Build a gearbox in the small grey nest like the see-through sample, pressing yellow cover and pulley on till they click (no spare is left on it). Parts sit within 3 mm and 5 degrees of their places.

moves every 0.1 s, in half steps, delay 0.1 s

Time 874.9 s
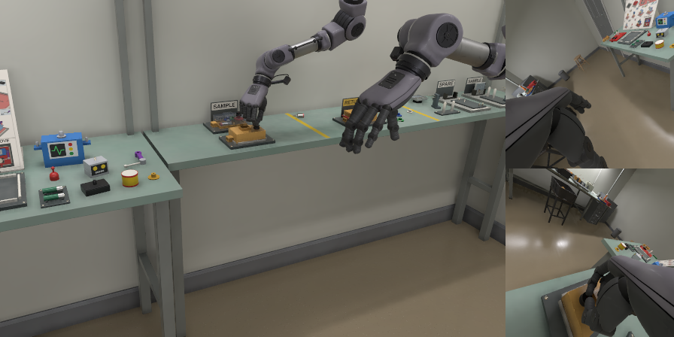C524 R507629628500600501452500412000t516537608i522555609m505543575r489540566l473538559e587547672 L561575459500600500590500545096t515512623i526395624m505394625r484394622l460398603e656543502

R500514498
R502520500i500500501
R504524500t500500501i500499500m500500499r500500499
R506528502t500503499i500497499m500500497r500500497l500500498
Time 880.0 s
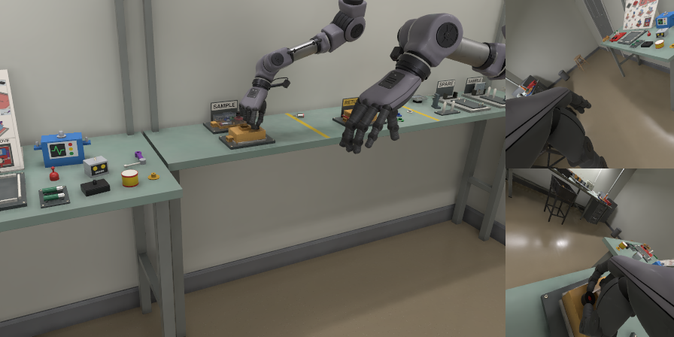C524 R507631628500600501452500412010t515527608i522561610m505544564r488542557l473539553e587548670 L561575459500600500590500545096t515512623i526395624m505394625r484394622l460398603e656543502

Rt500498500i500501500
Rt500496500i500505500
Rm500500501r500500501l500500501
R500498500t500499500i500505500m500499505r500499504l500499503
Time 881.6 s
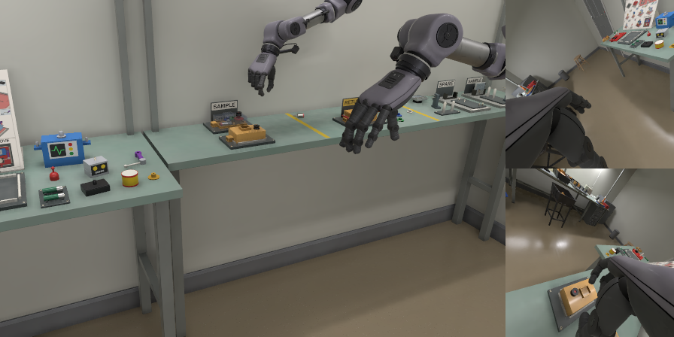C524 R514604641499600501452501412032t515515609i524579611m505544574r489540566l473537559e589526701 L561575459500600500590500545096t515512623i526395624m505394625r484394622l460398603e656543502

hold
hold
hold
hold
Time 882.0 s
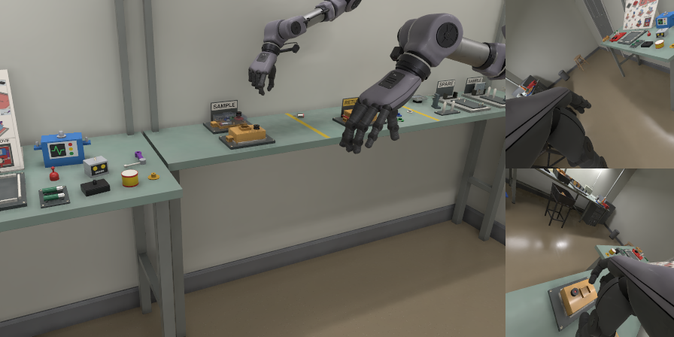C524 R514603641500600501452501412032t515515610i524579611m505544574r489540566l473537559e589526702 L561575459500600500590500545096t515512623i526395624m505394625r484394622l460398603e656543502

hold
hold
hold
hold
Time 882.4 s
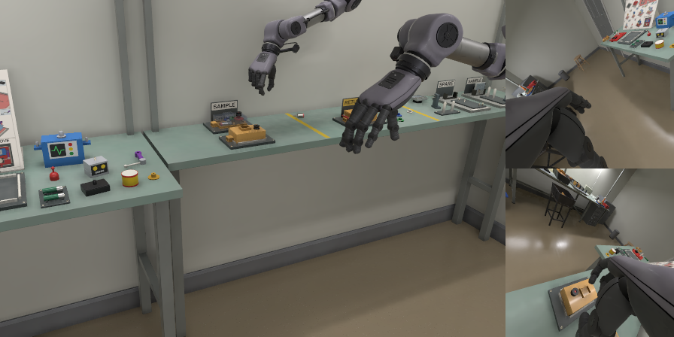C524 R514603641500600501452501412032t515515610i524579611m505544574r489540566l473537559e589526702 L561575459500600500590500545096t515512623i526395624m505394625r484394622l460398603e656543502

done
